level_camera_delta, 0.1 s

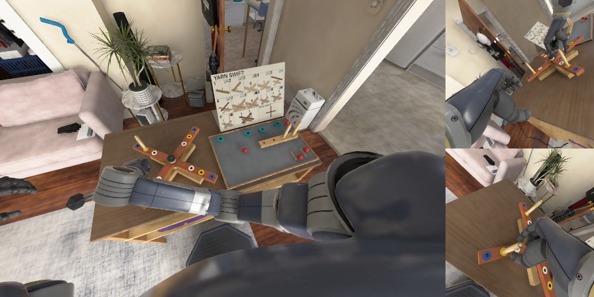R -288 506 199, -1 100 -2, -48 1 88, 15, tips 15 25 125, 15 69 126, 7 43 74, -10 40 66, -21 39 59. L -557 425 108, 21 91 35, -48 41 -78, 56, tips 15 -11 125, 21 -82 126, 4 -82 125, -13 -83 122, -27 -84 109. Base. Head -19 56. Camera 670, 0 83 56, 100 0 0

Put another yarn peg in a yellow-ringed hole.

R502465501500500500501t500500500i500500500m500500500r500500501l500500500 L500500500t500500500i500500500r500500500l500500500 B500500500 E500500
